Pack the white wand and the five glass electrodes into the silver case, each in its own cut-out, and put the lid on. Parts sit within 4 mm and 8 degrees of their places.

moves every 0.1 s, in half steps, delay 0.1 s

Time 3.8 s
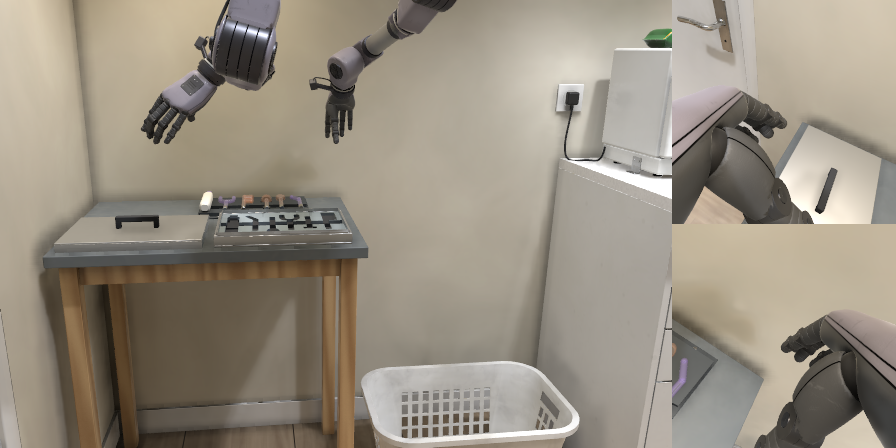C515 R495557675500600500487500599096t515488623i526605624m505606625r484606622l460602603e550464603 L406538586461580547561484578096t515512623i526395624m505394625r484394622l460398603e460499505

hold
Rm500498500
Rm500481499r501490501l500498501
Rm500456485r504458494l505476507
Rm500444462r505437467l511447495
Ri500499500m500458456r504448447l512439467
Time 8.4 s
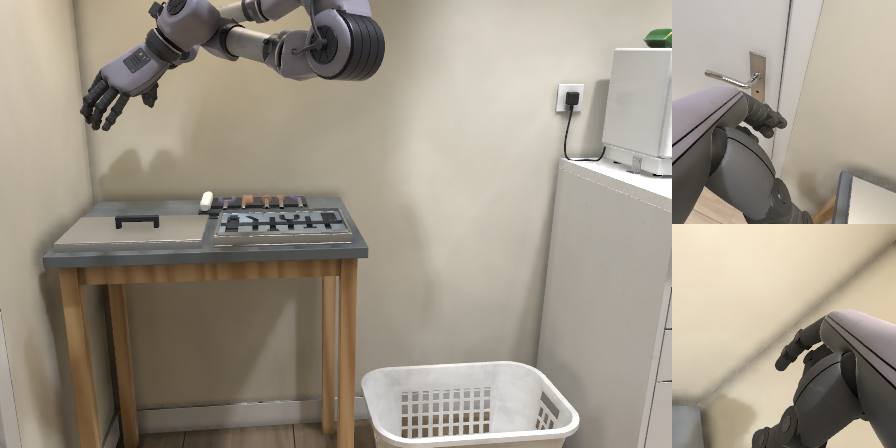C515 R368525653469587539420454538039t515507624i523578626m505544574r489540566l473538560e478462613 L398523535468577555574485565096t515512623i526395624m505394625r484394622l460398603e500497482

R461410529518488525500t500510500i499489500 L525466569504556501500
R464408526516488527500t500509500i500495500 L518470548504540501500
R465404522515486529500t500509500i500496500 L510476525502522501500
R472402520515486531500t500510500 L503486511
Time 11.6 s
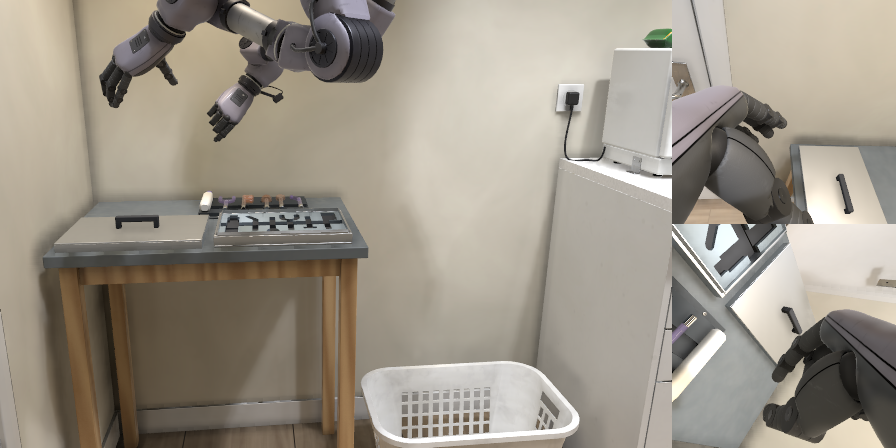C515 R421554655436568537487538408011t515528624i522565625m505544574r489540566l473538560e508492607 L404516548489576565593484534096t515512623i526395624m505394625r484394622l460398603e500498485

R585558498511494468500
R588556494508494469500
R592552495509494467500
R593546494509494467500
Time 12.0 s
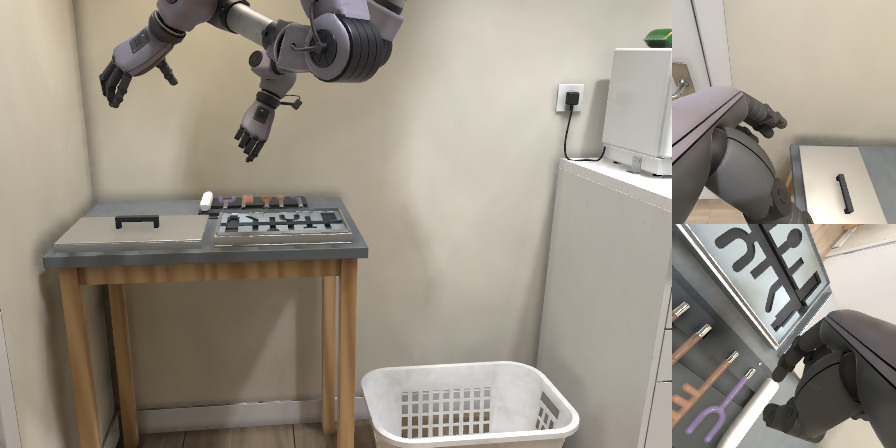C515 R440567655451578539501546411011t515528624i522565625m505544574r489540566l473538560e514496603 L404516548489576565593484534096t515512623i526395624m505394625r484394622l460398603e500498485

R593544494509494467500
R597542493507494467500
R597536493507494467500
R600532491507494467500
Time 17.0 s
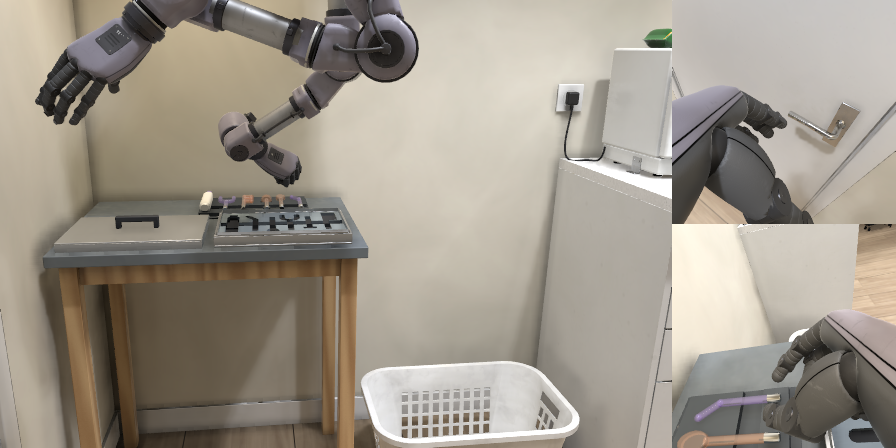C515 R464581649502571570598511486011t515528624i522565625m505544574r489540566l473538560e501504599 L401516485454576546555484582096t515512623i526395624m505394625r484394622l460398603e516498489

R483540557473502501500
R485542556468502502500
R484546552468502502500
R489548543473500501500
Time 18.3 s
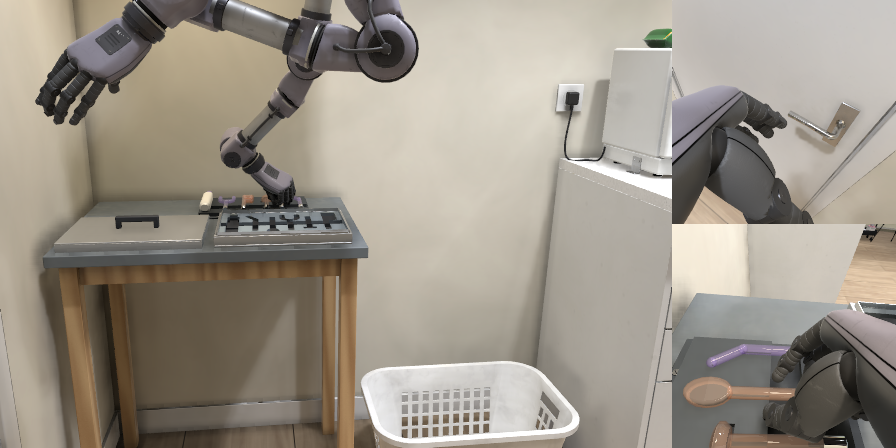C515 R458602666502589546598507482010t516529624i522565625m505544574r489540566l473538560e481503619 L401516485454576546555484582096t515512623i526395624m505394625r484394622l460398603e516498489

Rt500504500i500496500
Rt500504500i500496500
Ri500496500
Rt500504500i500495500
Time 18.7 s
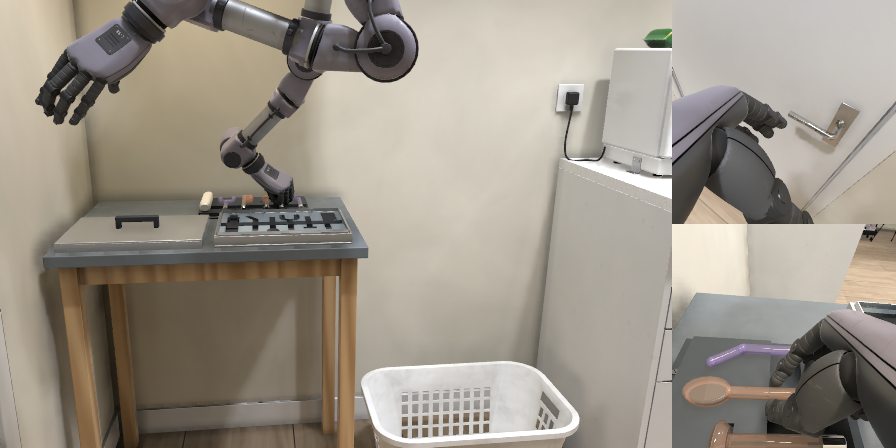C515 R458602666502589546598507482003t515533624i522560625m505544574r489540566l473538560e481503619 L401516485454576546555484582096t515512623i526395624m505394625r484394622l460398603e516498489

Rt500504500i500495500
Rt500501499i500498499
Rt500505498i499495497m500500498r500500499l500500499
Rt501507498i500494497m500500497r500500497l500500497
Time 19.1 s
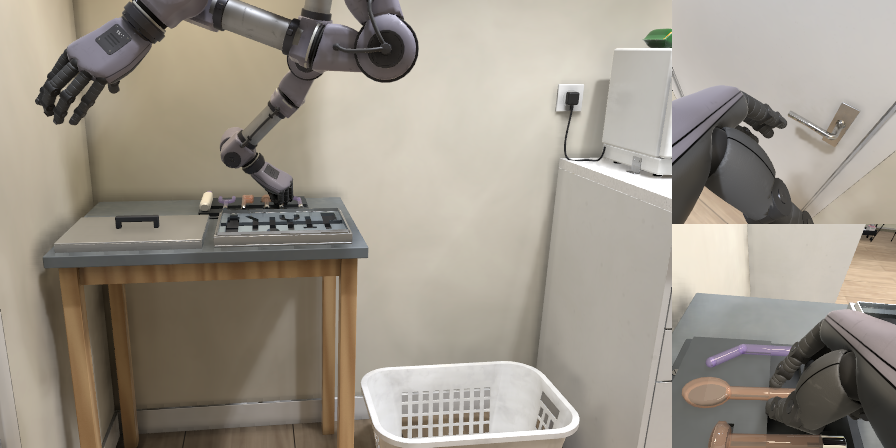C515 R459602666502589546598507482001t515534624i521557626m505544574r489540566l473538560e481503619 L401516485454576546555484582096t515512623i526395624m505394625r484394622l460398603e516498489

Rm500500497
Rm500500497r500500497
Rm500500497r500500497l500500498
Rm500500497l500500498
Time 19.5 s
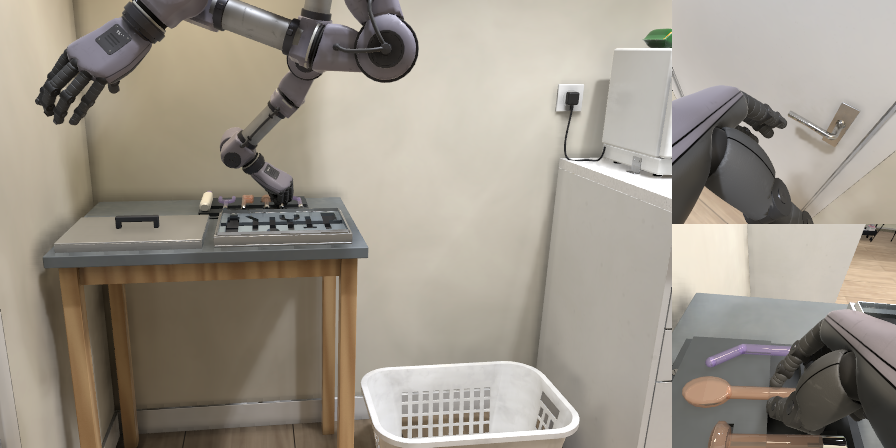C515 R459602666502589546598507482000t515535624i521557625m505544570r489540562l473538557e481503619 L401516485454576546555484582096t515512623i526395624m505394625r484394622l460398603e516498489

R502498501m500500497r500500497l500500498
R502490501m500500497r500501497l500500498
R501478498500504500500
R497470487500522500500m500501498l500501498
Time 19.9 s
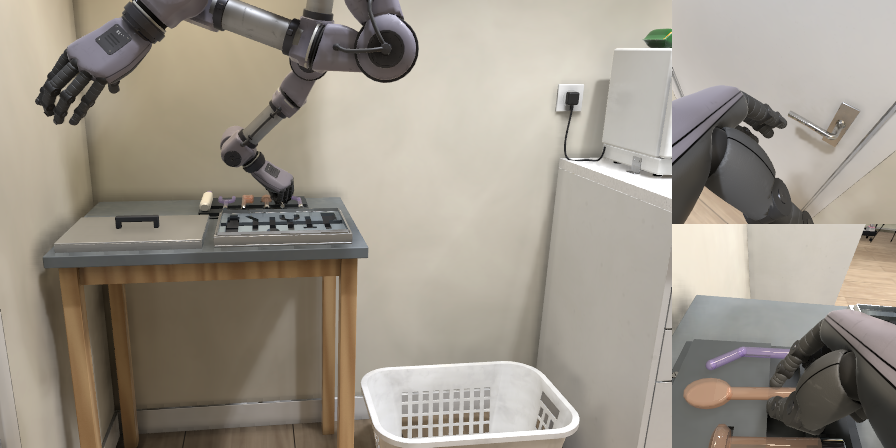C515 R459600666502589546598507481000t515535624i521557625m505544566r488541559l473538554e482503619 L401516485454576546555484582096t515512623i526395624m505394625r484394622l460398603e516498489

R495466474500544500500t501506498r500501499
R493472465500564500500
R494482461500574500500
R493488457498580499500
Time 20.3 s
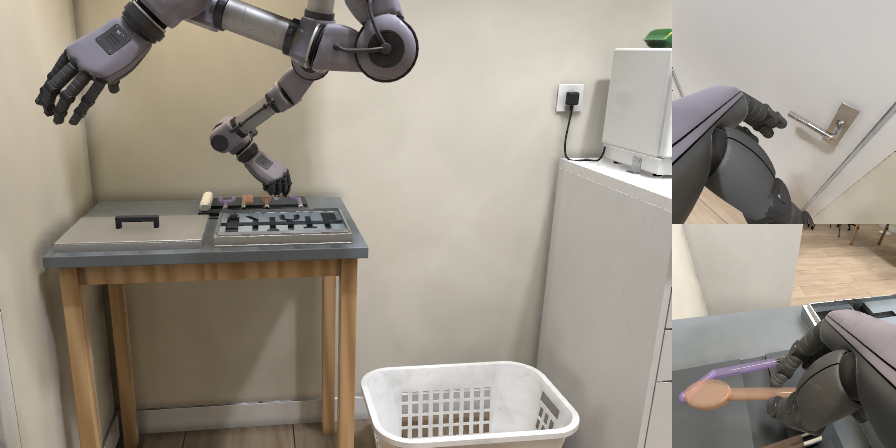C515 R459594660518589543585508448000t515535624i521557625m505545565r488542558l473538552e483503621 L401516484454576546556484582096t515512623i526395624m505394625r484394622l460398603e516498489

R493492457498580499500
R494496459498578499500
R496498460498578499500
R497500458498580499500
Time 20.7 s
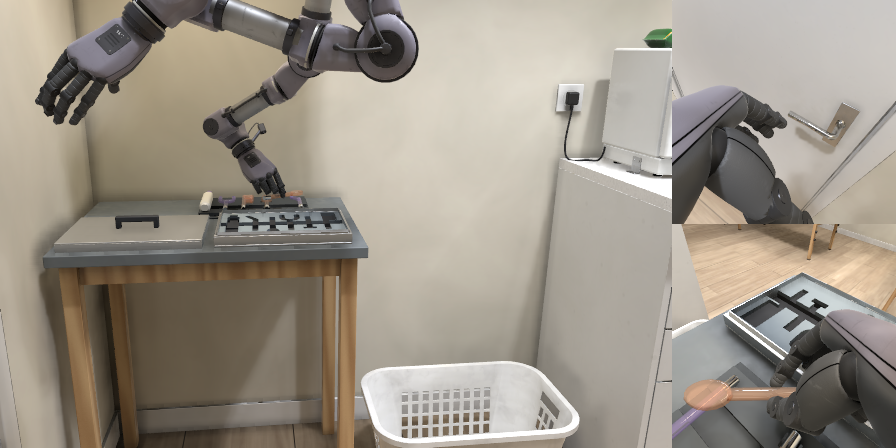C515 R458593650538589526542508410000t515535624i521557625m505545565r488542557l473539552e481501627 L401516485454576546556484582096t515512623i526395624m505394625r484394622l460398603e516498489

R498500460498578499500
R501500459499580502500
R500500461499580502500
R503500459498580501500
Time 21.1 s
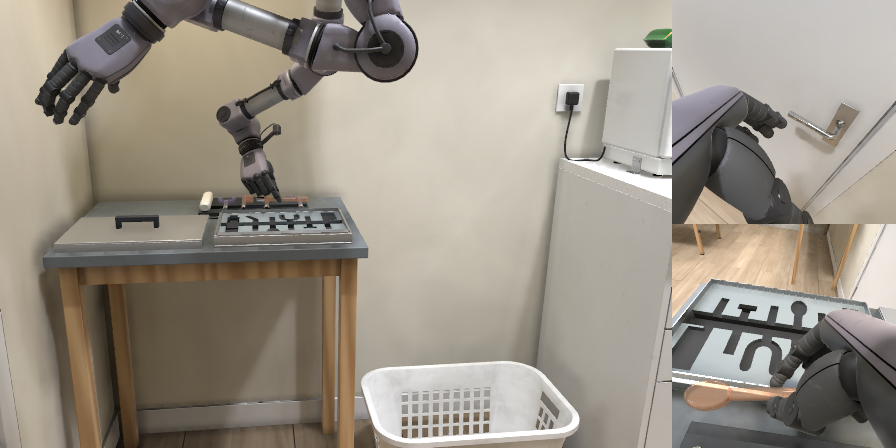C515 R458592640546589501487508401000t515535624i521557625m505545565r488542557l473539552e490500635 L401516485454575546556484582096t515512623i526395624m505394625r484394622l460398603e516498489

R501500459498580501500
R503502459498578501500
R503502457499580502500
R505500458500582500500
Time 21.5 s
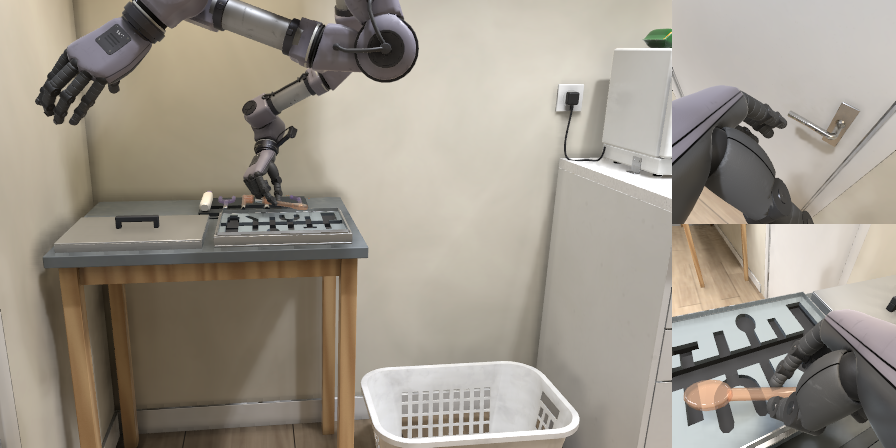C515 R458593630539589475434507425000t515535624i521557625m505545565r488542557l473539552e507497639 L401516485454575546556484582096t515512623i526395624m505394625r484394622l460398603e516498489

R505500458499580502500
R504502455499580502500
R505504456499580502500
R505504458499574502500
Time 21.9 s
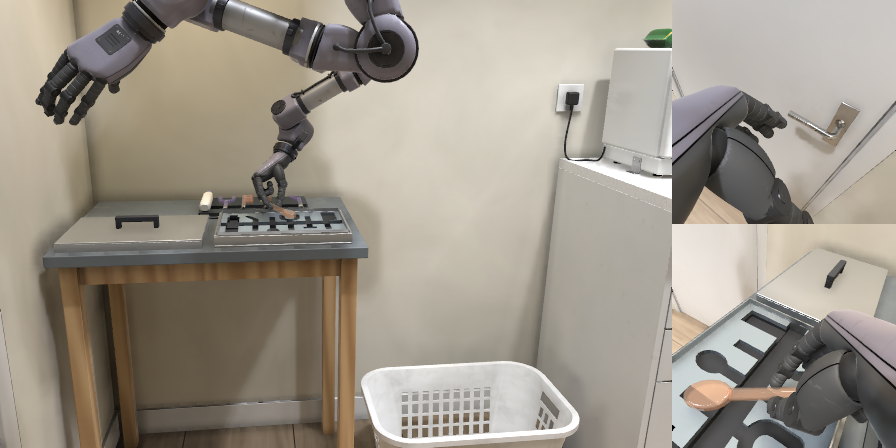C515 R458593620519589458404508473000t515535624i521557625m505545565r488542557l473539552e526493634 L401516485454576546556484582096t515512623i526395624m505394625r484394622l460398603e516498489

R504504462501566502500
R503506472502548501500
R502506484502530501500
R500504494
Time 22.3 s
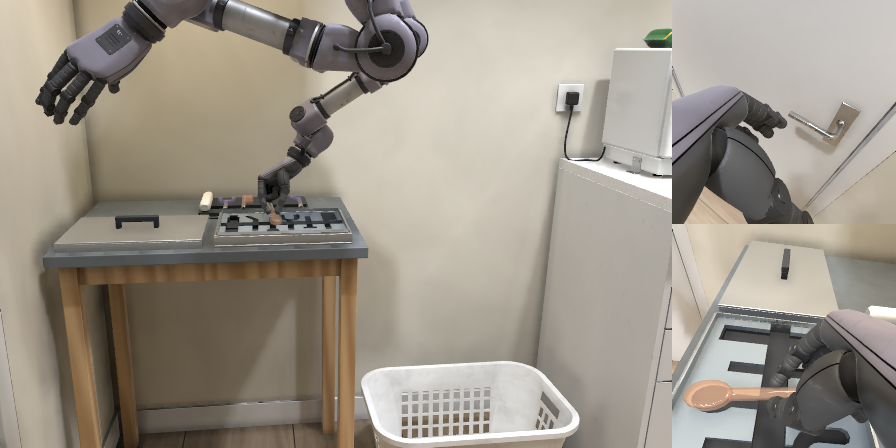C515 R458594613500589454401508514000t515535624i521557625m505545565r488542557l473539552e537491620 L401516484454576546555484582096t515512623i526395624m505394625r484394622l460398603e516498489

hold
R500500500500502500500
hold
hold
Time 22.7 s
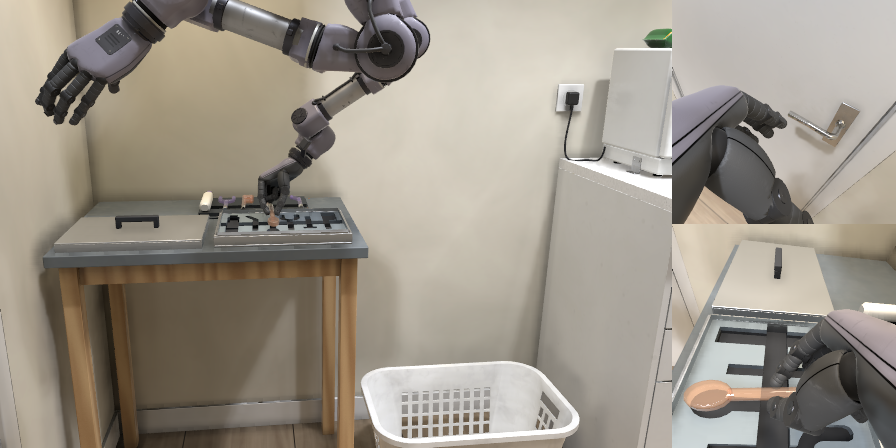C515 R458594613498589455402507519000t515535624i521557625m505545565r488542557l473539552e538491617 L401516485454576546555484582096t515512623i526395624m505394625r484394622l460398603e516498489

R500514500498504499500
R500526500496506501500
R500526500498506501500
R500518500
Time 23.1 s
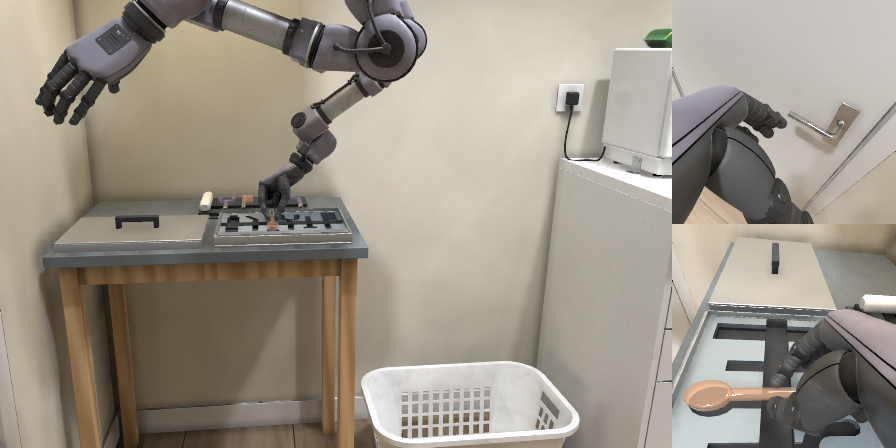C515 R458597612496588453403507521000t515535624i521557625m505545565r488542557l473539552e536492617 L401516484454576546555484582096t515512623i526395624m505394625r484394622l460398603e516498489

R502512499
R500510500t503506498l500501500
R499510502
R498508501498500499500
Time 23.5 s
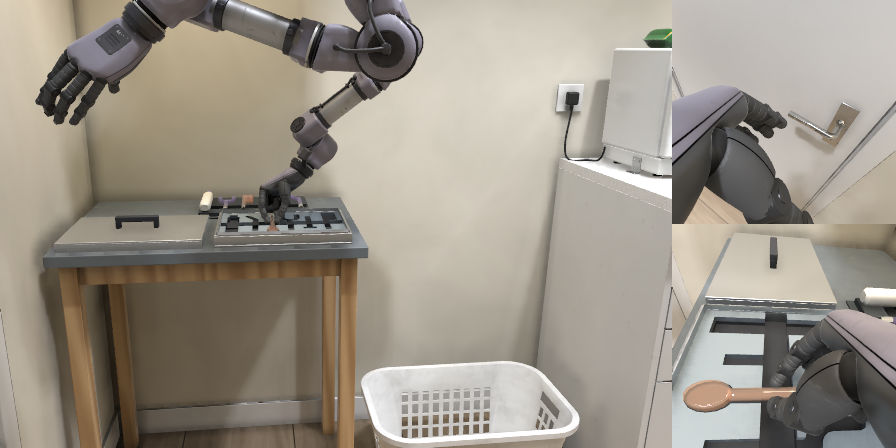C515 R458600612496588453403507522001t515535624i521557625m505545565r488542557l473539552e534494617 L401516485454576546555484582096t515512623i526395624m505394625r484394622l460398603e516498489

R500508500494500498500
R500508500492500498500
hold
R500502500
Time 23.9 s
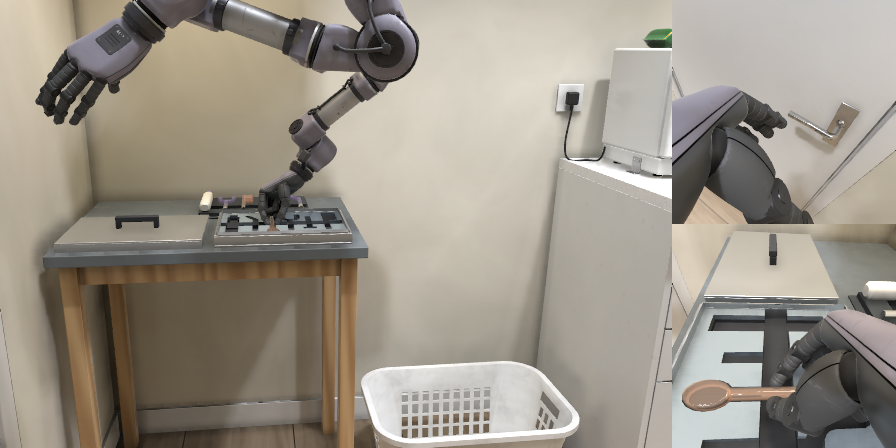C515 R458601612497586450403509522001t516535624i521557625m505545565r488542557l472539552e532494619 L401516485454576546555484582096t515512623i526395624m505394625r484394622l460398603e516498489

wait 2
Rt501503499i500497499
Rt499500500i500499500
Rt500499500i500501500
Ri500501500
Rt501499500i500501500
Rt500499500i500501500
Rt500496500i500504500
hold
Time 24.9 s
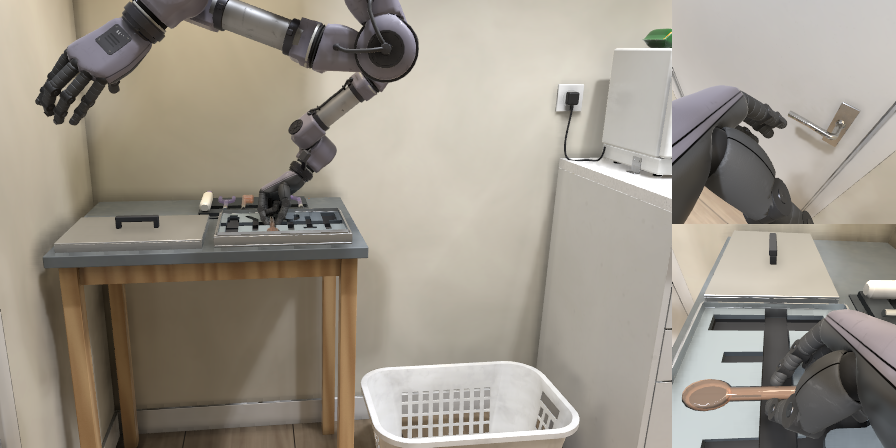C515 R458602612497586450403509522004t516533624i522559625m505545565r488542557l472539552e532495619 L401516485454576546555484582096t515512623i526395624m505394625r484394622l460398603e516498489

Ri500504500m500499503r500499502l500499502
Rm500499505r500499505l500499504
R500490500t500499500m500499507r500498506l500499505
R500472500i500501500m500500506r500499505l500499504
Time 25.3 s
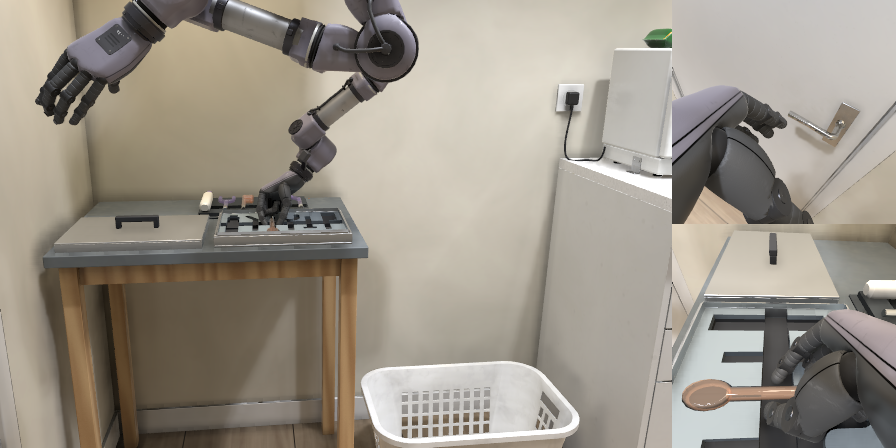C515 R458602612497586450403509522009t515530624i522563625m505544568r488541560l473539554e532495619 L401516485454576546555484582096t515512623i526395624m505394625r484394622l460398603e516498489

R499450504498488499500m500500504r500499504l500499503
R495432511496470501500
R491436520496448501500t500499500i500501500m500500501
R490460522494432498500l500500501
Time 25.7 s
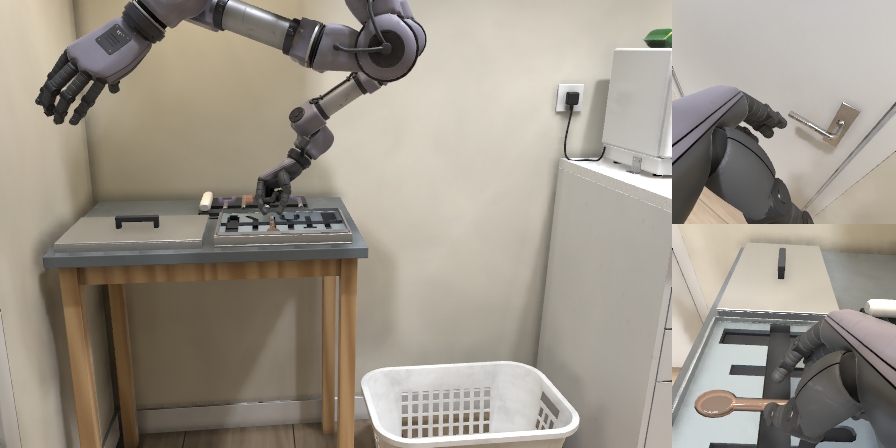C515 R458592613502586449401509511010t515529624i522564625m505544574r489540565l473537559e537491623 L401516484454576546556484582096t515512623i526395624m505394625r484394622l460398603e516498489

R485476525492422498500
R485486527492420498500
R487492526493420496500
R488498522493420494500
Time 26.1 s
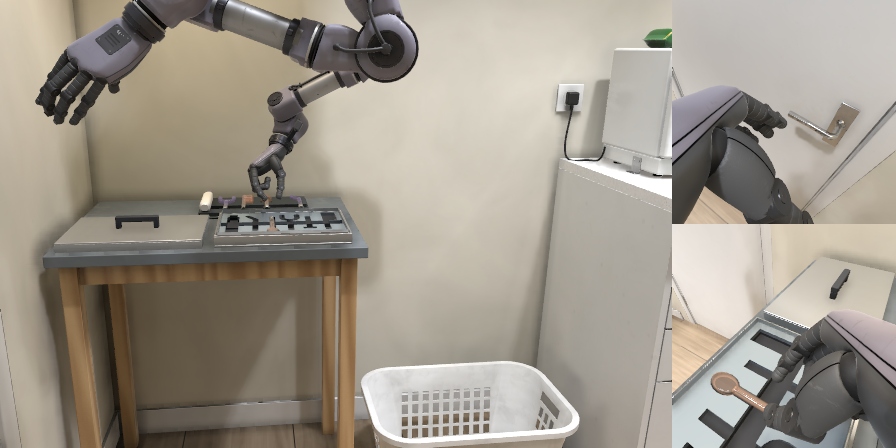C515 R457586619530584454409510459011t515528624i522565625m505544574r489540566l473537560e524493637 L401516485453576546555484582096t515512623i526395624m505394625r484394622l460398603e516498489

R486500523493418494500
R486500521495418495500
R489500520496418493500
R491500518498418491500
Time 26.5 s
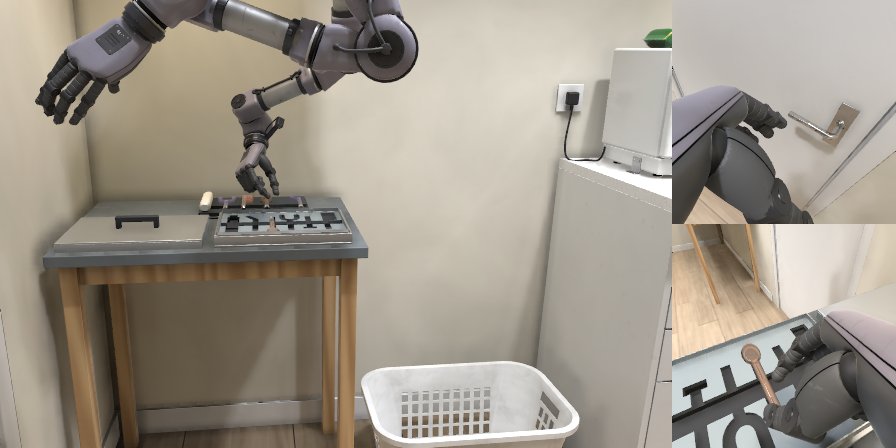C515 R455585624553581476448510415011t515528624i522565625m505544574r489540566l473537560e502499635 L401516485453576546555484582096t515512623i526395624m505394625r484394622l460398603e516498490

R489498518500418492500
R492498516500418492500
R493500517500416492500
R493500517502418492500
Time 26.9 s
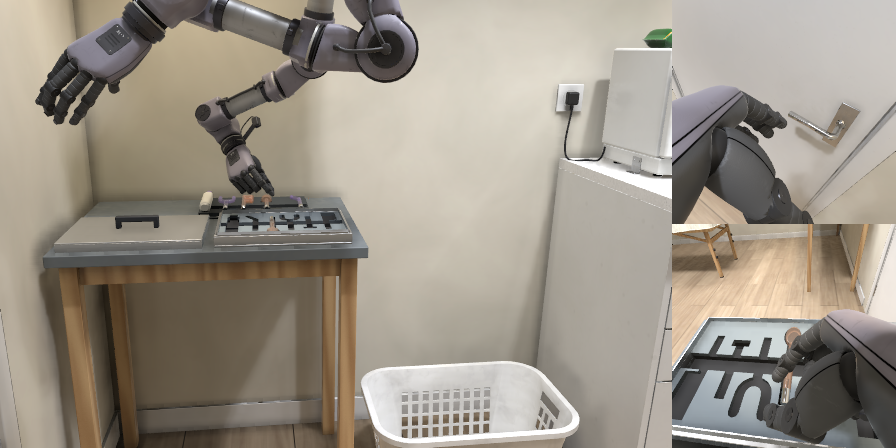C515 R454585630562578511505510401011t515528624i522565625m505544574r489540566l473537560e480502624 L401516485453576546555484582096t515512623i526395624m505394625r484394622l460398603e516498490

R495500517504418493500
R498500516504418493500
R500500516505418495500
R501502519505418495500
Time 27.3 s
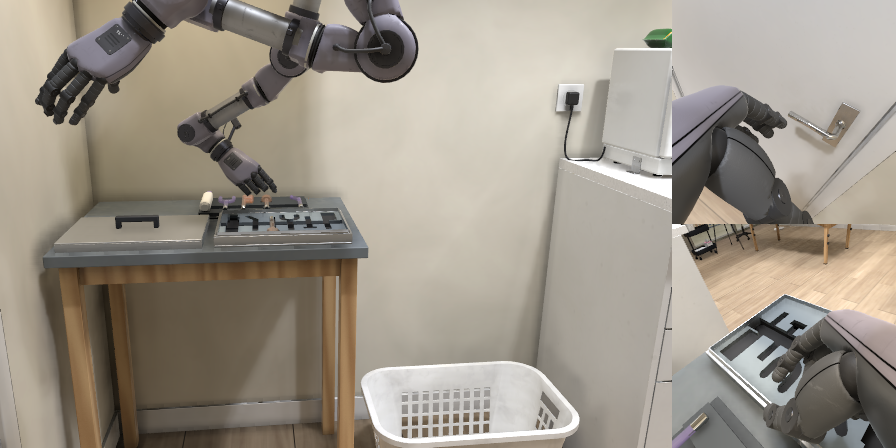C515 R453585636548575546560510421011t515528624i522565625m505544574r489540566l473537560e471502611 L401516485453576546555484582096t515512623i526395624m505394625r484394622l460398603e516498489

R501502519505418495500
R501502519507424498500
R502502515506436500500
R503502511504454499500
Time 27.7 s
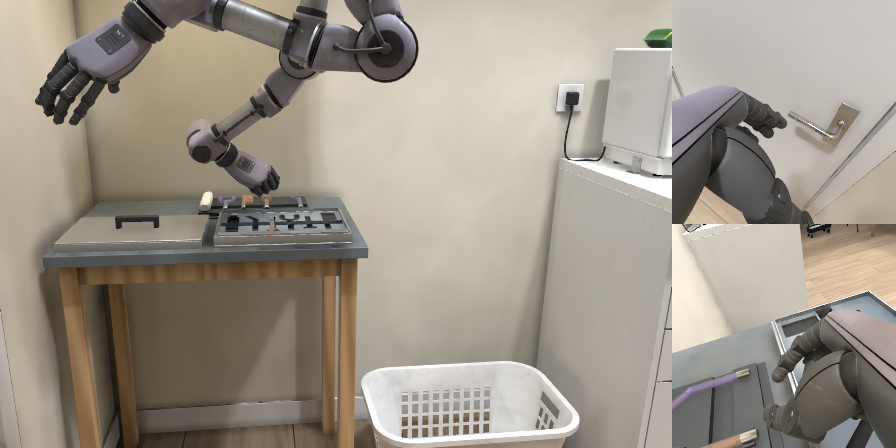C515 R452585641516571568594511467011t515528624i522565625m505544574r489540566l473537560e480503600 L401516484454576546555484582096t515512623i526395624m505394625r484394622l460398603e516498489

R499500504502474499500
R499500502
hold
hold
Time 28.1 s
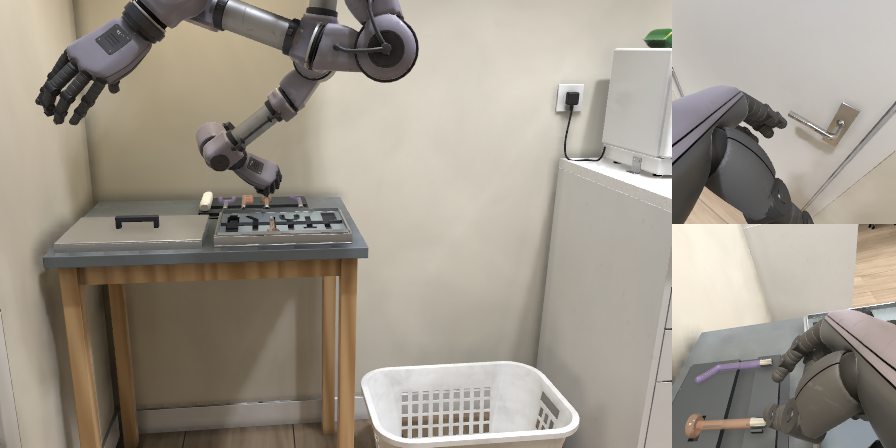C515 R451585643501570572599510488011t515528624i522565625m505544574r489540566l473537560e486504597 L401516485454576546555484582096t515512623i526395624m505394625r484394622l460398603e516498489

hold
R498506516498500501500
R495514536494500500500
R490520560484502500500
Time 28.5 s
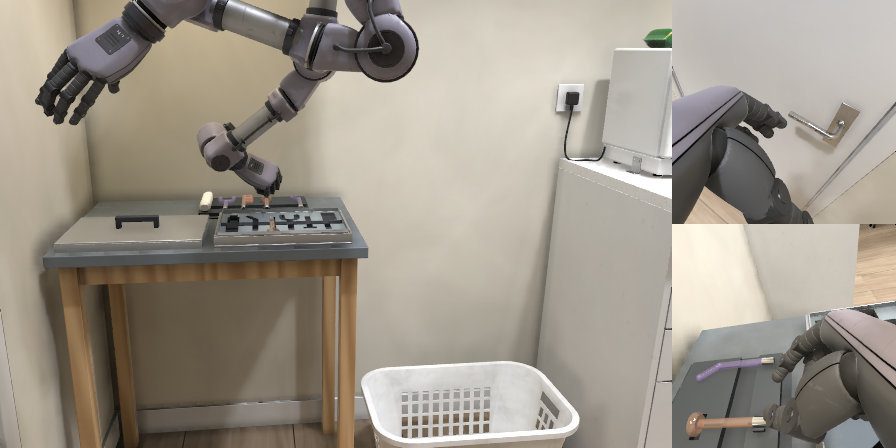C515 R451586645501571571599511488011t515528624i522565625m505544574r489540566l473537560e486504598 L401516484454576546555484582096t515512623i526395624m505394625r484394622l460398603e516498489

R489526572471504501500
R490532576462506502500
R493538566462504502500
R492542545473502501500
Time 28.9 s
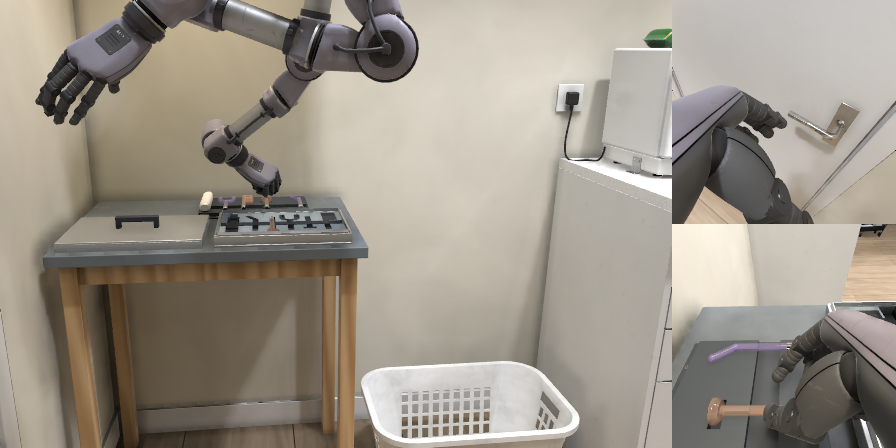C515 R449593660502584554598508483011t515528624i522565625m505544574r489540566l473537560e481504611 L401516485454575546556484582096t515512623i526395624m505394625r484394622l460398603e516498489

R495540526487502501500
R497532512
R501520504i500499500
Rt500504500i500496500
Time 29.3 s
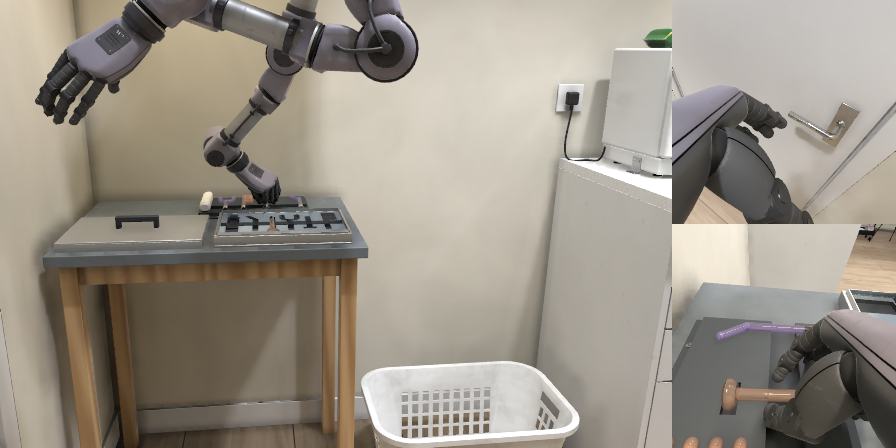C515 R448601665502589546598507481011t515528624i522565625m505544574r489540566l473537560e469500618 L401516485453576546555484582096t515512623i526395624m505394625r484394622l460398603e516498489

hold
Ri500496500
Rt500503500i500496500
Ri500496500
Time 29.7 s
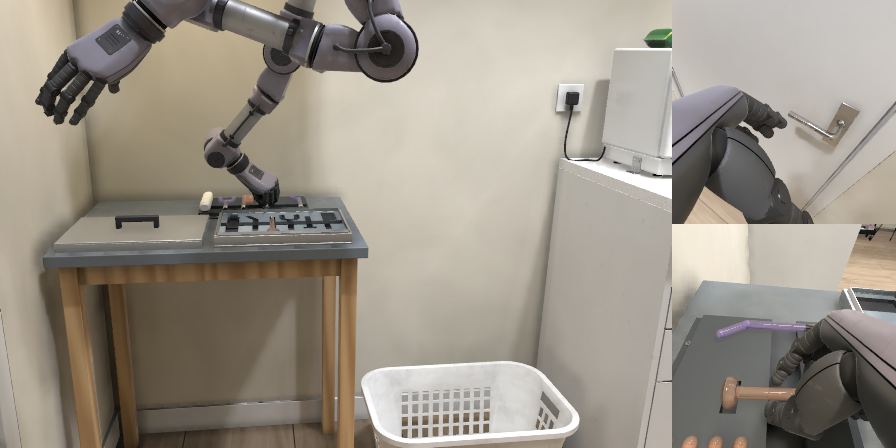C515 R448602665502589546598507482005t515532624i522561625m505544574r489540566l473537560e467500618 L401516485454576546555484582096t515512623i526395624m505394625r484394622l460398603e516498489

Rt500503500i500496500
Rt500503500i500496500
Ri500499500
Ri500497499
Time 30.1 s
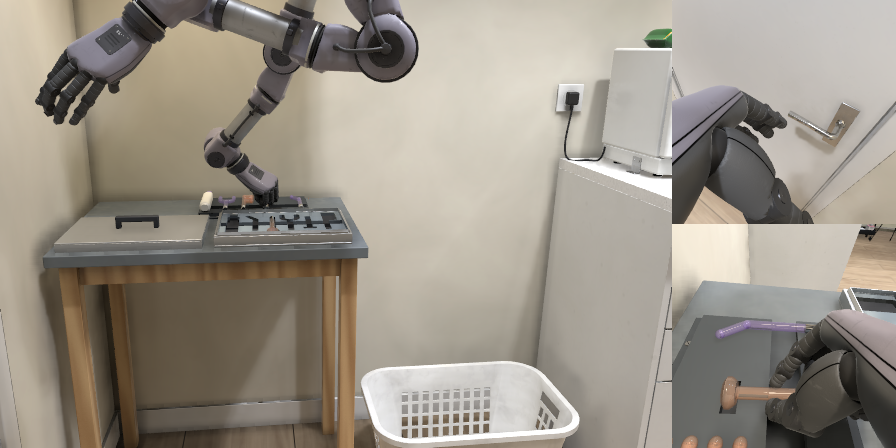C515 R448602665502589546598507482002t515534624i521557626m505544574r489540566l473537560e467500618 L401516485454576546555484582096t515512623i526395624m505394625r484394622l460398603e516498489

Rt500506498i499493497m500500497r500501498l500500498
Rr500500497
Rt500507498i499493498m500500497l500500497
Rt501507498m500500497r500500497
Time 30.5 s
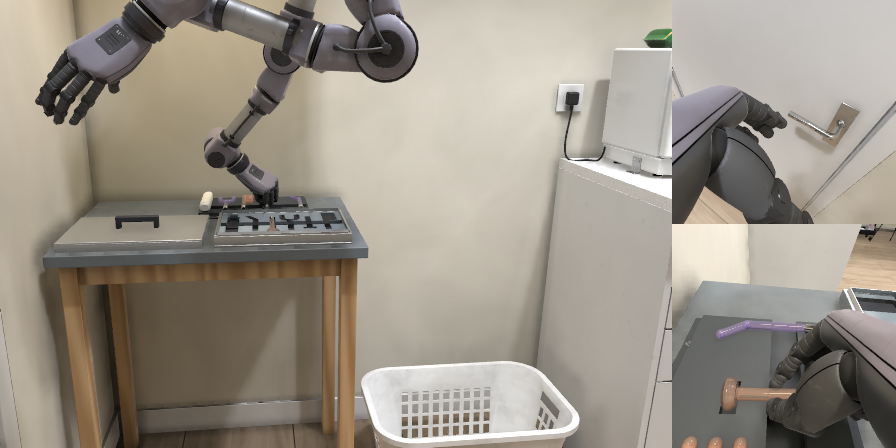C515 R449602665502589546598507482001t515534624i521556625m505544571r489540564l473537558e467500618 L401516485454576546555484582096t515512623i526395624m505394625r484394622l460398603e516498489

Rm500500497r500500497l500500498
Rm500500497l500500498
Rm500500497r500500497l500500498
hold
R500492500m500500497r500501498l500501498
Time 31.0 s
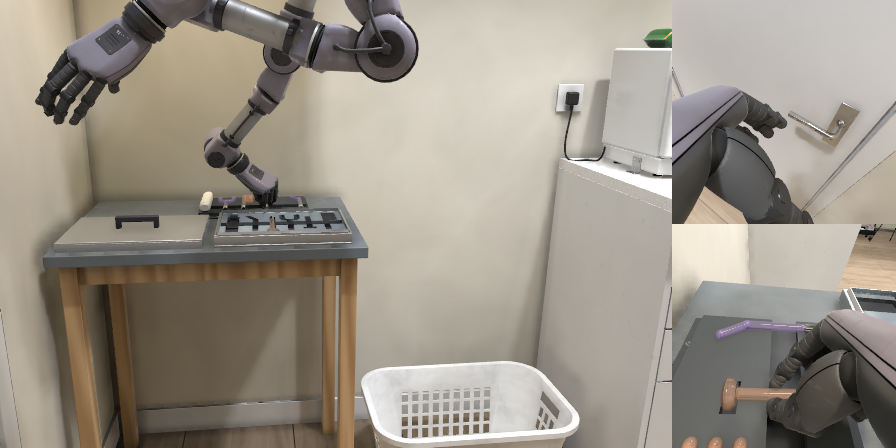C515 R449602665502589546598507482001t515534624i521556626m505544567r489540560l473537555e467500618 L401516485454576546555484582096t515512623i526395624m505394625r484394622l460398603e516498489

R500482500
R503468497500506500500
R504458493500516500500m500501499r500501499l500501499
R509460480500538500500
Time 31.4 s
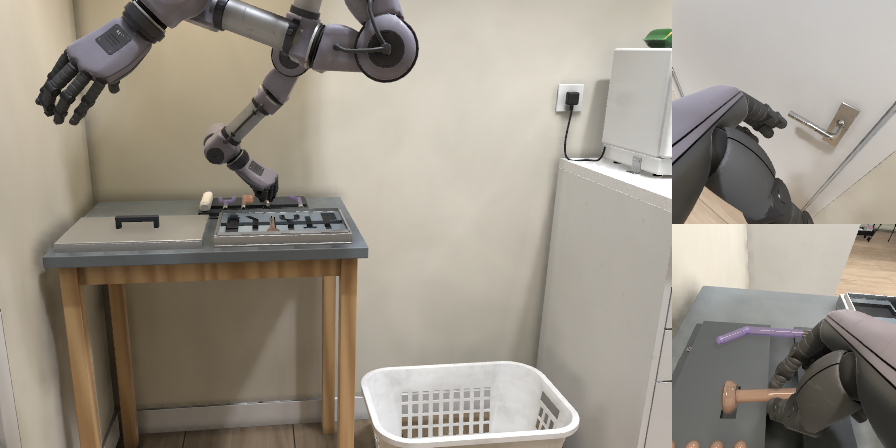C515 R449598664503589546598507480000t514534624i521556626m505544565r488541558l473538553e473502618 L401516485454576546556484582096t515512623i526395624m505394625r484394622l460398603e516498489

R517472467500560500500
R518484461500572500500
R523488461498578499500
R522492462498578499500
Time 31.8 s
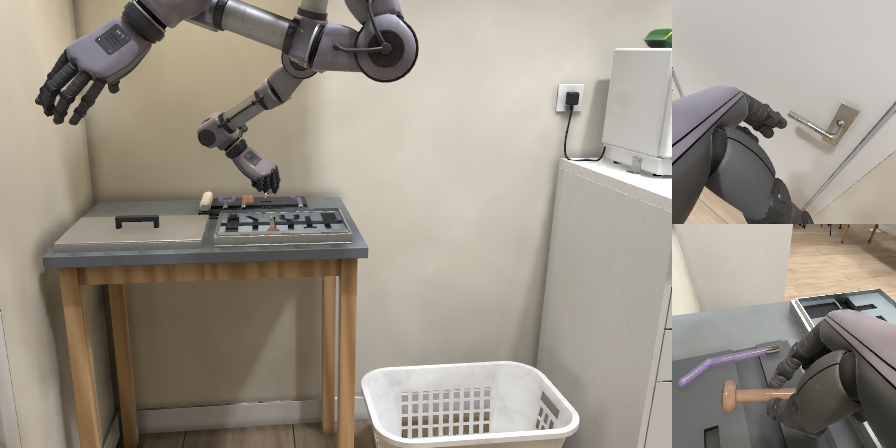C515 R453591658519589542583508445001t514534624i521556626m505545564r488542557l472539552e478502621 L401516484454576546556484582096t515512623i526395624m505394625r484394622l460398603e516498489

R522496462498576499500
R522498462498578499500
R524498463498578499500
R526500463498576501500
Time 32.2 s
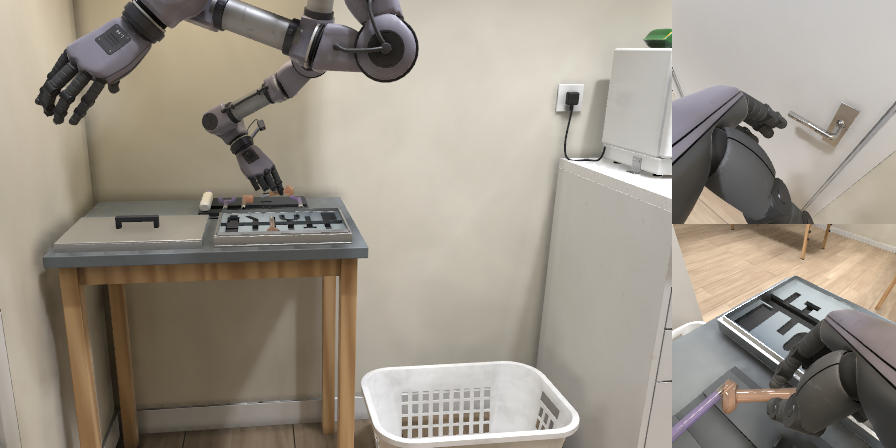C515 R458590649539589524540508409001t514534624i521556626m505545564r488542557l472539552e484501629 L401516484454576546556484582096t515512623i526395624m505394625r484394622l460398603e516498489

R527502462498578501500t503507498
R526500463498580499500
R526500463500578500500
R528500464499578502500
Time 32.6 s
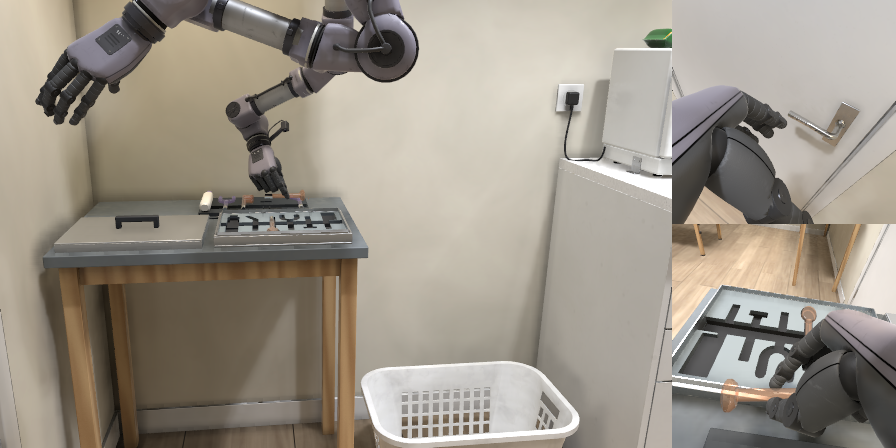C515 R464590640546589500486508401001t515534624i521556626m505545564r488542557l472539552e500499638 L401516485454575546556484582096t515512623i526395624m505394625r484394622l460398603e516498489

R531502463498578501500
R531500463498580501500
R529500462499578502500
R531502463499576502500
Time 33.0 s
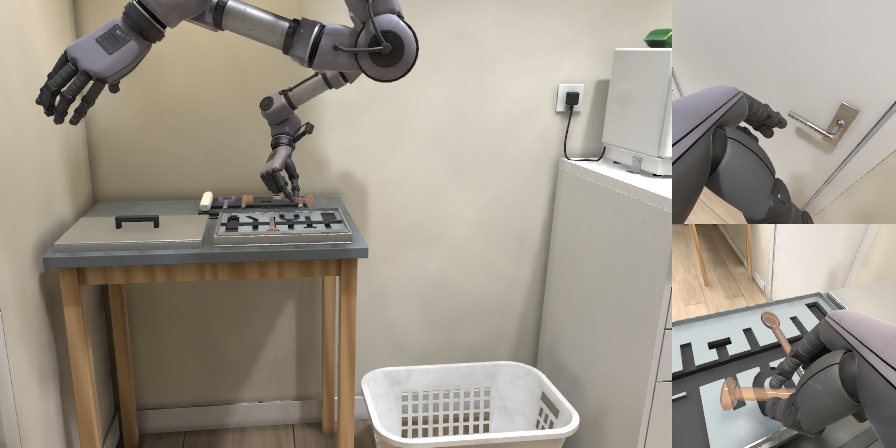C515 R470590631538589476435508425001t516534624i521556626m505545564r488542557l472539552e521492643 L401516485454575546556484582096t515512623i526395624m505394625r484394622l460398603e516498489

R531504461499578502500
R533504461499578502500
R531506461501576502500
R530508465502572501500
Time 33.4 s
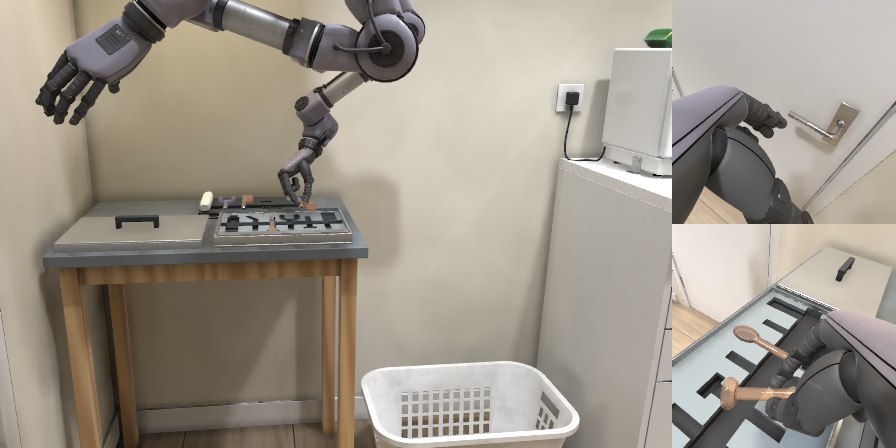C515 R475590622519589459405507471001t516534624i521556626m505545564r488542557l472539552e539484638 L401516485454576546556484582096t515512623i526395624m505394625r484394622l460398603e516498489

R526510465500564500500
R519514476499544502500
R509518488502524501500
R503512497t501506498
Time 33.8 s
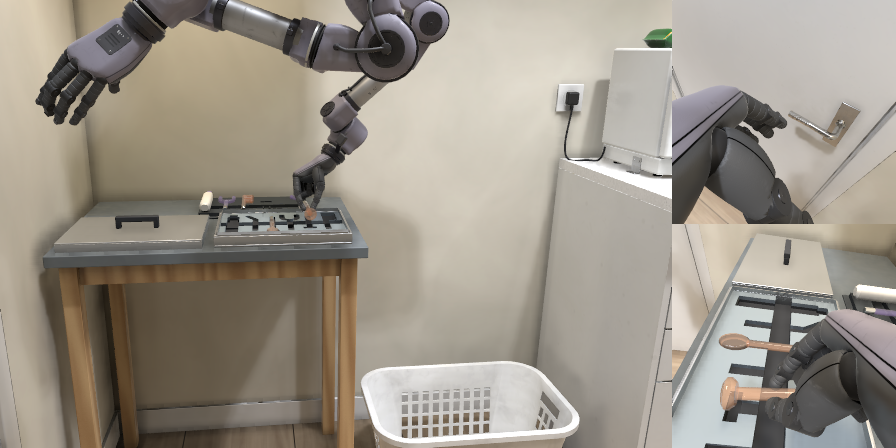C515 R480592615500589455401507515001t516534624i521556626m505545564r488542557l472539552e549481625 L401516484454576546555484582096t515512623i526395624m505394625r484394622l460398603e516498489

hold
hold
hold
R499512504500502500500
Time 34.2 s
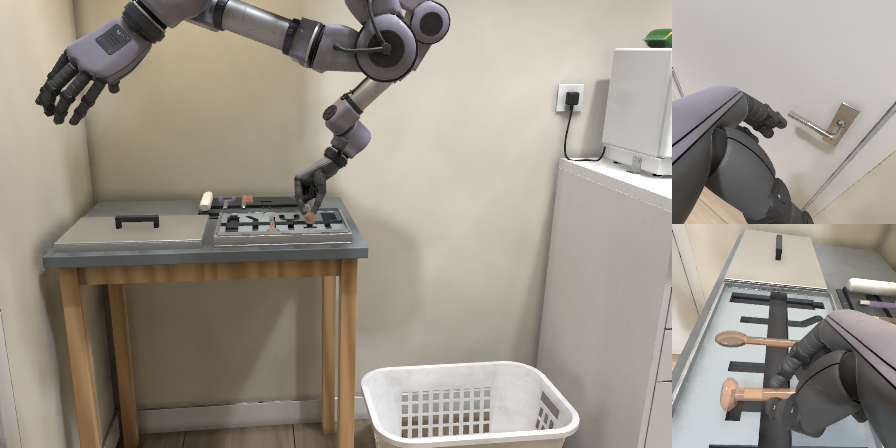C515 R480594615498590456402507519001t515534624i521556626m505545564r488542557l472539552e549482623 L401516485454576546555484582096t515512623i526395624m505394625r484394622l460398603e516498489

R498524506
R498524506
R501518502
R500512500
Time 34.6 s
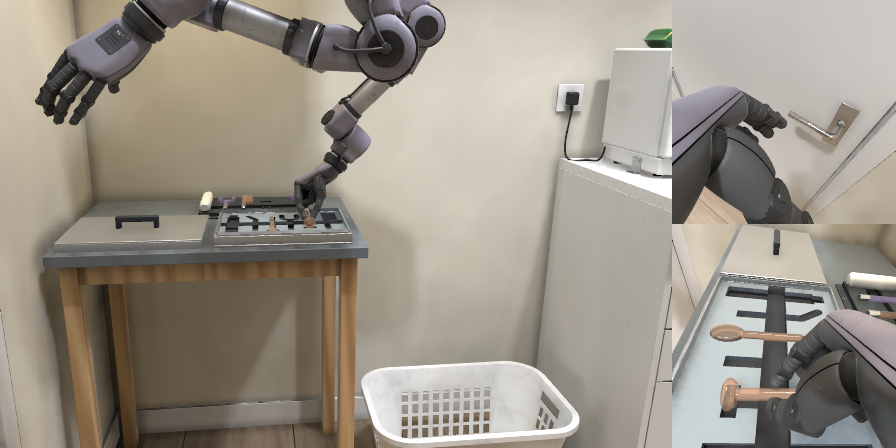C515 R480598616497590456402507520001t515534624i521556626m505545564r488542557l472539552e546484624 L401516485454576546555484582096t515512623i526395624m505394625r484394622l460398603e516498489

R500512500
R500510500
R500508500498500499500
R502508501496500501500
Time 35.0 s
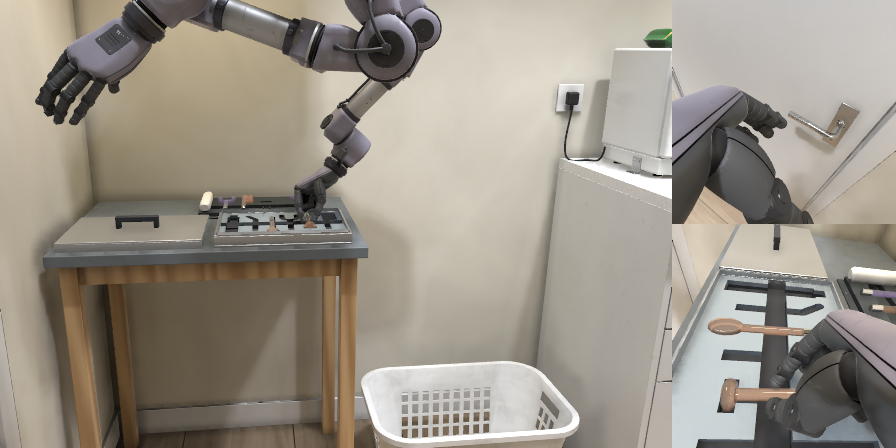C515 R480600616497590456402507520001t515534624i521556626m505545564r488542557l472539552e544486624 L401516485454576546555484582096t515512623i526395624m505394625r484394622l460398603e516498489

R499506502492500500500
R499504502
hold
hold
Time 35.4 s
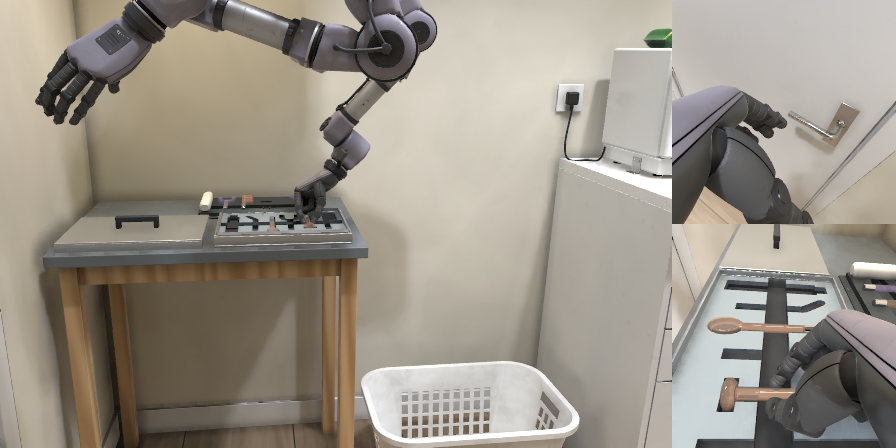C515 R480601616498588452402508519001t516534624i521556626m505545564r488542557l472539552e542486626 L401516485454576546555484582096t515512623i526395624m505394625r484394622l460398603e516498489

Rt501505499i500495498
Rt500502500i500498500
Rt500499500i500501500
hold
Rt500499500i500501500
R500500500t500499500i500501500
Rt500497500i500503500
Rt500495500i501507500m500499503r500499503l500499502
